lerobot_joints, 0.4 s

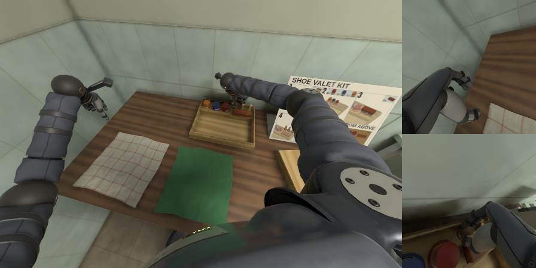R joints 73 46 -85 68 44 -90 106, 624 -462 59, 0 -3 -100, 16 -99 3, 13, tips 16 30 124, 24 57 125, 6 59 125, -10 43 56, -22 41 51. L joints 58 20 -35 74 22 -86 35, 711 209 155, 1 0 -100, -98 -20 -1, 51, tips 15 -14 124, 24 -79 125, 7 -80 126, -10 -40 66, -21 -40 59. Torso joints 677. Base. Head -22 52. Camera 120 -29 582, 57 -23 -79, -38 -92 0
{"right_j1.pos": 73.3, "right_j2.pos": 46.4, "right_j3.pos": -84.6, "right_j4.pos": 68.0, "right_j5.pos": 44.2, "right_j6.pos": -89.7, "right_j7.pos": 106.0, "right_grip.pos": 14, "right_thumb_x.pos": 15.6, "right_thumb_y.pos": 30.1, "right_thumb_z.pos": 123.9, "right_index_x.pos": 24.3, "right_index_y.pos": 57.4, "right_index_z.pos": 125.4, "right_middle_x.pos": 6.2, "right_middle_y.pos": 59.1, "right_middle_z.pos": 124.7, "right_ring_x.pos": -9.7, "right_ring_y.pos": 42.7, "right_ring_z.pos": 56.2, "right_little_x.pos": -21.7, "right_little_y.pos": 41.3, "right_little_z.pos": 51.2, "left_j1.pos": 58.2, "left_j2.pos": 19.7, "left_j3.pos": -34.8, "left_j4.pos": 74.1, "left_j5.pos": 21.9, "left_j6.pos": -85.8, "left_j7.pos": 35.0, "left_grip.pos": 53, "left_thumb_x.pos": 15.5, "left_thumb_y.pos": -14.2, "left_thumb_z.pos": 124.5, "left_index_x.pos": 24.2, "left_index_y.pos": -79.4, "left_index_z.pos": 125.4, "left_middle_x.pos": 6.8, "left_middle_y.pos": -80.1, "left_middle_z.pos": 125.8, "left_ring_x.pos": -10.1, "left_ring_y.pos": -40.2, "left_ring_z.pos": 65.8, "left_little_x.pos": -21.2, "left_little_y.pos": -39.5, "left_little_z.pos": 59.3, "t1.pos": 677.3, "forward.pos": 0.0, "left.pos": 0.0, "turn_left.pos": 0.0, "pan.pos": -22.3, "tilt.pos": 52.0}

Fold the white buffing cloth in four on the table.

{"right_j1.pos": 73.5, "right_j2.pos": 46.5, "right_j3.pos": -84.5, "right_j4.pos": 68.1, "right_j5.pos": 44.2, "right_j6.pos": -89.9, "right_j7.pos": 105.9, "right_grip.pos": 17, "right_thumb_x.pos": 15.7, "right_thumb_y.pos": 30.0, "right_thumb_z.pos": 123.8, "right_index_x.pos": 24.0, "right_index_y.pos": 62.8, "right_index_z.pos": 125.5, "right_middle_x.pos": 6.1, "right_middle_y.pos": 61.9, "right_middle_z.pos": 125.2, "right_ring_x.pos": -9.7, "right_ring_y.pos": 40.5, "right_ring_z.pos": 60.6, "right_little_x.pos": -21.3, "right_little_y.pos": 39.1, "right_little_z.pos": 55.1, "left_j1.pos": 58.2, "left_j2.pos": 19.7, "left_j3.pos": -34.8, "left_j4.pos": 74.1, "left_j5.pos": 21.9, "left_j6.pos": -85.8, "left_j7.pos": 35.0, "left_grip.pos": 53, "left_thumb_x.pos": 15.5, "left_thumb_y.pos": -14.3, "left_thumb_z.pos": 124.5, "left_index_x.pos": 24.1, "left_index_y.pos": -79.5, "left_index_z.pos": 125.4, "left_middle_x.pos": 6.8, "left_middle_y.pos": -80.2, "left_middle_z.pos": 125.8, "left_ring_x.pos": -10.2, "left_ring_y.pos": -40.2, "left_ring_z.pos": 65.8, "left_little_x.pos": -20.8, "left_little_y.pos": -39.6, "left_little_z.pos": 59.4, "t1.pos": 677.3, "forward.pos": 0.3, "left.pos": 0.0, "turn_left.pos": 0.0, "pan.pos": -22.3, "tilt.pos": 52.0}
